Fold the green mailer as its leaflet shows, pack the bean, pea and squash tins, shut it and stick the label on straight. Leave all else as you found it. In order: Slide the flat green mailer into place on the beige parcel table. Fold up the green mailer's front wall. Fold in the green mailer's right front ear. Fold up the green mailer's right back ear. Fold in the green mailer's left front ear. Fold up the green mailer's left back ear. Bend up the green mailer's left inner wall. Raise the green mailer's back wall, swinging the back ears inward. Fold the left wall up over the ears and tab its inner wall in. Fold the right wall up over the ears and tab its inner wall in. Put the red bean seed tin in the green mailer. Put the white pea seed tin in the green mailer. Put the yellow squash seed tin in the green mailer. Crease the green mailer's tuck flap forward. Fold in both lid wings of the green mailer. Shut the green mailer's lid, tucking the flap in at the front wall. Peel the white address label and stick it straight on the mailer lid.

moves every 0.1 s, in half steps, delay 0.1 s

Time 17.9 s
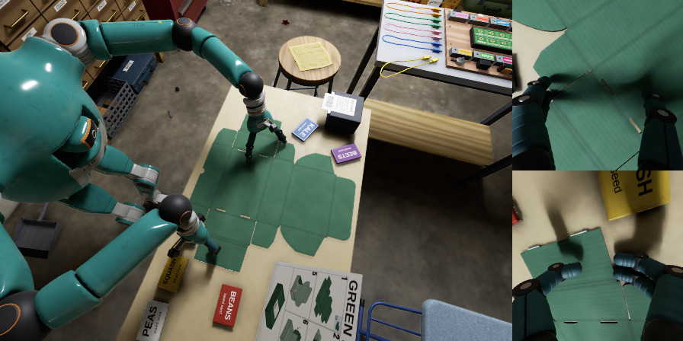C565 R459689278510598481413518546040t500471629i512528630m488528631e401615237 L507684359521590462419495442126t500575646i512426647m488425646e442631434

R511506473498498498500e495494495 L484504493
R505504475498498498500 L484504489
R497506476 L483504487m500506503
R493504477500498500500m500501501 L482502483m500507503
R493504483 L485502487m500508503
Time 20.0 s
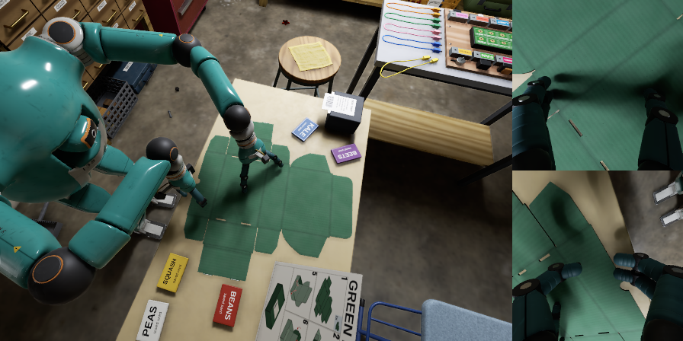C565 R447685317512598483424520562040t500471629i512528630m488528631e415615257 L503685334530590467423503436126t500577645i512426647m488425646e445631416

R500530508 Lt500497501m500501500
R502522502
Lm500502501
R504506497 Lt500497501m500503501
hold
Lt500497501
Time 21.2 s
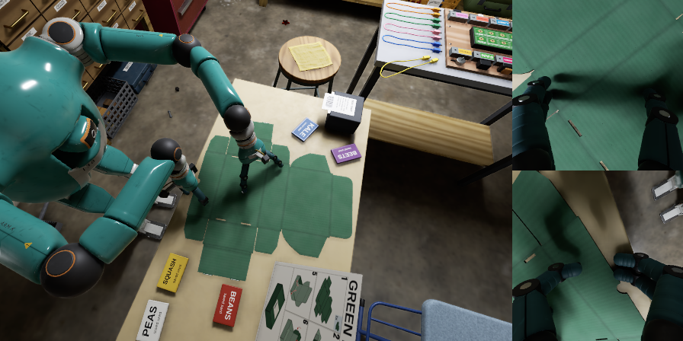C565 R449689317512598484424519563041t500471629i512528630m488531631e415618257 L503685334530590467423503436126t500576645i512426647m488424646e445632416

R516506478500500498500
R513504481505500493500m500493501 Lm500506503
R509502484513500483500m500490500e478494462 Lt500494502m500507503
R507500486520500478500m500488499
R508498488523498473500m500486498
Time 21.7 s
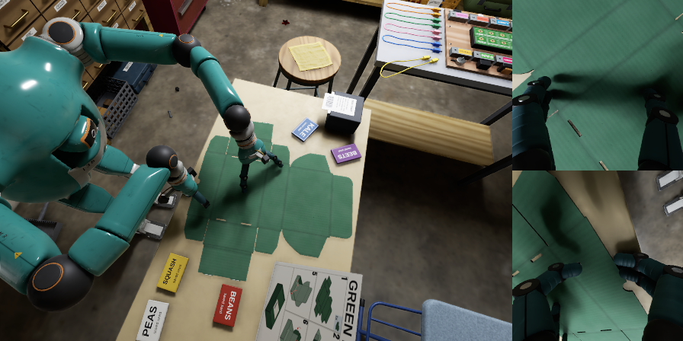C565 R450688315521598494425520564044t500471629i512528630m488536633e411617249 L503685334530590467423503436126t500576645i512426647m488424646e445632415

R509496492525496473500m500485497 Lt500494503m500508503
R511496494525494473500m500483496
R513496495526492475500m500483495 Lm500509503
R515494495524486477500m500482494
R520494496519478484500m500482494 Lt500494502
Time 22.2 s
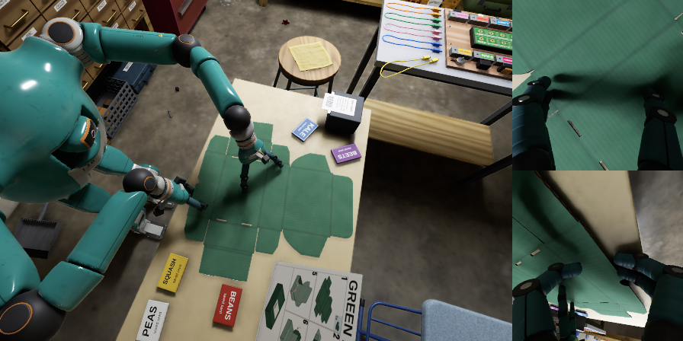C565 R450687315541589519424521562042t500471629i512528630m488533632e400621235 L503685334530589467423503436126t500575646i512426647m488424646e445632415

R522496500512470489500m500482494 Lm500510504
R522498500509466492500m500482494e483490485
R524498499509464494500
R523498502507464496500m500483494 Lt500494502m500511504
R523498502505464497500i500500501
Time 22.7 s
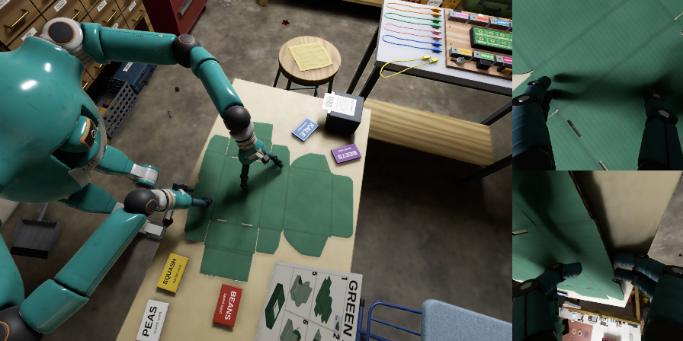C565 R452687317535585540409520536040t500471629i512528630m488529631e395620231 L503685333531589467424503436126t500575645i512426647m488424646e446632415

R521498504504464497500m500484494
R521496504502464498500
R518494507498466498500m500485494 Lt500493503m500512504
R516490509492468500500
R516482509482476500500m500486494
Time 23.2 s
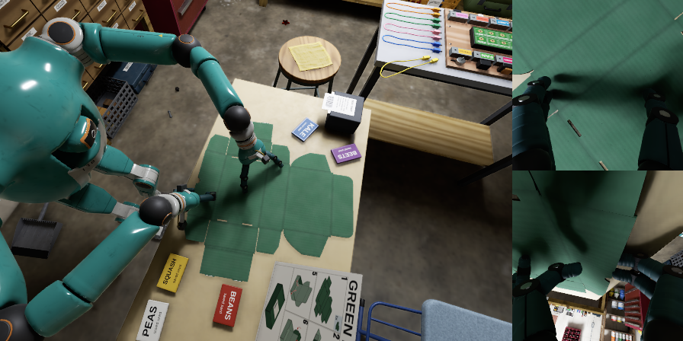C565 R453686320520586548402520504039t500471629i512528631m488526630e397620233 L503685334531589468424503436126t500576645i512426647m488425646e446632415

R520472508473488499500 Lm500512504
R527468503467502496500e539452543
R533470500464510495500i500499499m500489496e541446551 Lm500513503
R538472497465516497500e539456553
R546474493465518499500m500490498e538464556
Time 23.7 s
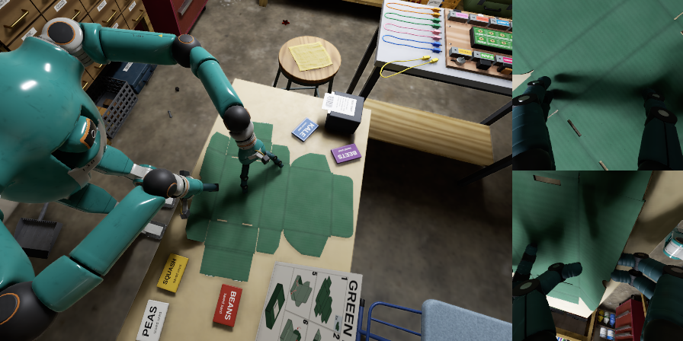C565 R456679319521595522402522498039t500471629i512529631m488525627e406609244 L503685333531589468424503436126t500575646i512426647m488427647e445632415

R557480491467520498500m500491500e539472562 Lt500493502
R571486486471522500500i500498499m500492502e537480564 Lm500510504
R576498483482518500500i500499500m500495503
R574498483490510500500m500498502
R570508482m500499502
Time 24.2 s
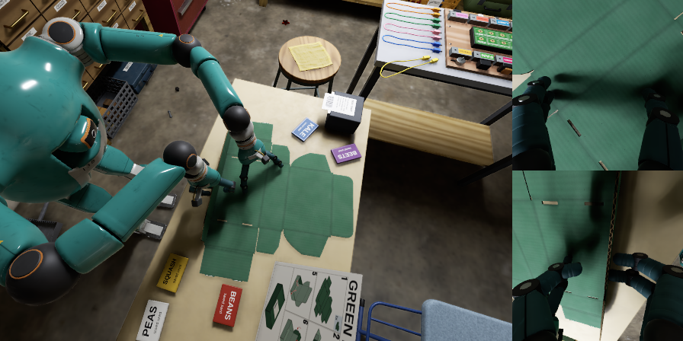C565 R472676316522598499403522508036t500471629i512527630m488521629e415606258 L503685333531589468424503436126t500575645i512426647m488427647e446631415

R564514483498502498500i500501500m500500502
R550516486m500500501 Lm500509503
R535516491m500500499
R521512494m500500499
Lt500493503
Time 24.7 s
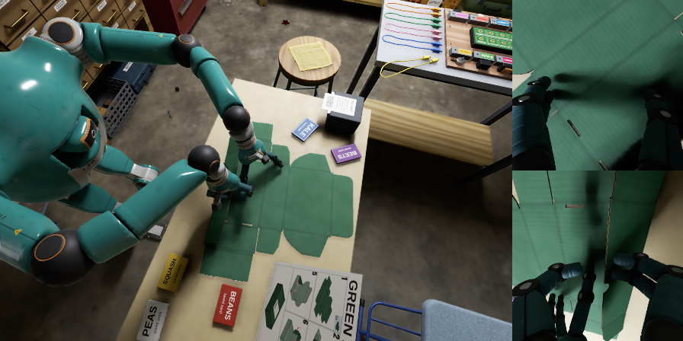C565 R482678314522598498403522508040t500471629i512529630m488527631e417609262 L503685333531589468424503436126t500575645i512426647m488427647e446631415

Ri500499500m500498500 Lm500508503
hold
R505506497i500498501
R493498497 L498534502506502501500t500493503
R475492499500498500500i500497501 L498534502504502501500m500508503
R452490503500496500500m500499500 L500534502504504501500
R436492508502496500500m500501500 L501534504502504502500t500494502m500508503
